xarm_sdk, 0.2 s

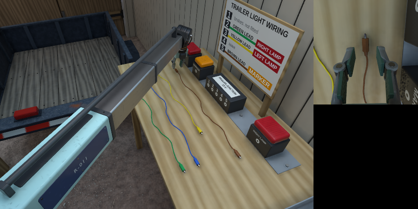R 1075 -194 901, 22 13 -97, 52 -85 0, 37. Base. Camera 2 -326 1592, 71 18 -68, 22 -98 -3
arm.set_servo_cartesian([1075.0, -193.8, 900.5, 179.9, -14.8, 31.3])
arm.set_gripper_position(325)
base.move(0.0, 0.0, 0.0)

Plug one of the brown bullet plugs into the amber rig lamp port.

arm.set_servo_cartesian([1077.4, -192.2, 886.6, 179.9, -14.8, 31.3])
arm.set_gripper_position(289)
base.move(-0.1, 0.2, 0.0)
